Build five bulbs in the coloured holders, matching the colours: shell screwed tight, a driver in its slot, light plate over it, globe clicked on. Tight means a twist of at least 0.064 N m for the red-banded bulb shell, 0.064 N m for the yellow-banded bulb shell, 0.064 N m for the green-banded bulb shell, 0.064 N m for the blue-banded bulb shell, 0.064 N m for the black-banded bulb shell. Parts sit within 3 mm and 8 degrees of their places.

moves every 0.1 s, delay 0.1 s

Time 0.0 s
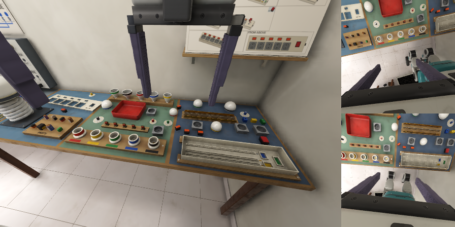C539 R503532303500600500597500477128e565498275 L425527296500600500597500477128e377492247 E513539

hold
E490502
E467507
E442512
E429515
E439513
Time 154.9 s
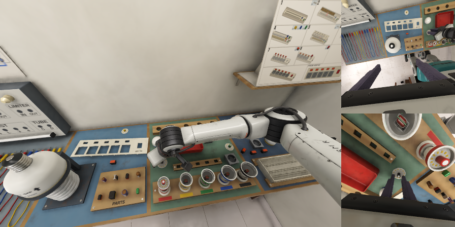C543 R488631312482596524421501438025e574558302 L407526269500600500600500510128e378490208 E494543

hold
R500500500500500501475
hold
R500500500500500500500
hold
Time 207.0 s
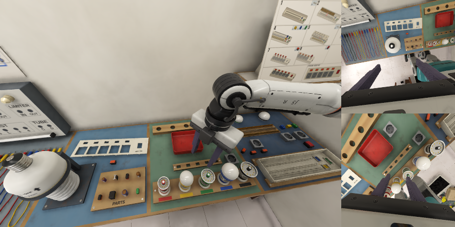C543 R530599301494600495561500420058e605536292 L407526269500600500600500510128e377490208 E494543

R541508542498547506500
R542511543499547506500
R543512544501547506500
R542514545502546506500
R542517544503543505500
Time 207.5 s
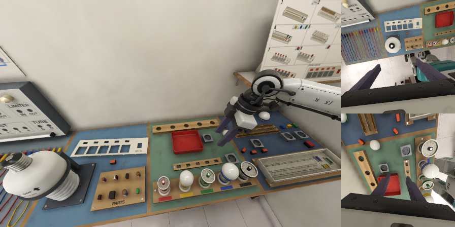C543 R556605327479598507465499406058e625539272 L407525269500600500600500510128e378490208 E494543

R542520544504539504500
R540524541504533503500
R536529537504524502500
R527529528503514501500e499505501
R514524515
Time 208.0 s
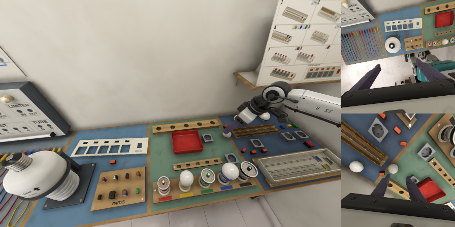C543 R575617347481596522422499437058e627542268 L407526269500600500600500510128e378490208 E494543

R504515506
hold
R500501500
hold
hold
hold
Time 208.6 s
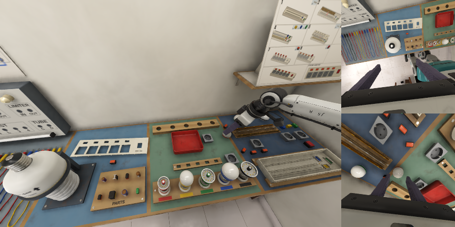C543 R578622349482596523421500438058e626543269 L407525269500600500600500510128e378490208 E494543

R500504502
R500510504
R500517503
R500521501
R499518500
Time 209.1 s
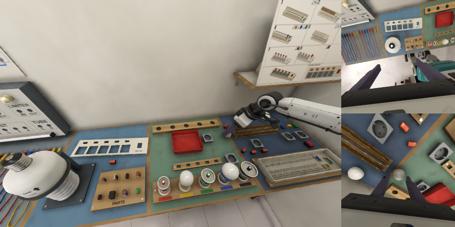C543 R578628350482596523421500438058e625545270 L407525269500600500600500510128e378490208 E494543

R500511499
R500506499
R500503500
hold
hold
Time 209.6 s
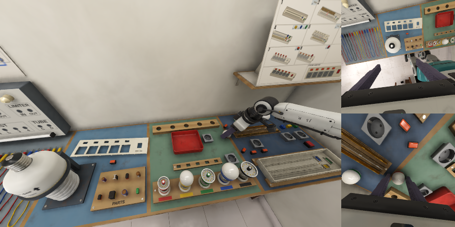C543 R578633350482596523421500438058e624547271 L407525269500600500600500510128e378490208 E494543

R500500500500500500477
hold
hold
hold
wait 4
R500491500
